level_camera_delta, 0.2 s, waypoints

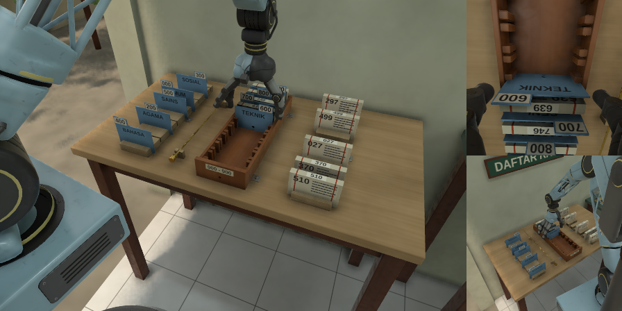R 53 519 845, 0 100 0, -91 0 40, 136, tips 0 -81 177, 30 110 168, 0 79 179, -30 108 169. Base. Camera 613, -1 64 77, 100 2 0

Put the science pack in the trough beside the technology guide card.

R500451500500500500505t500497500i500513490m500502500r500512492 B500500500
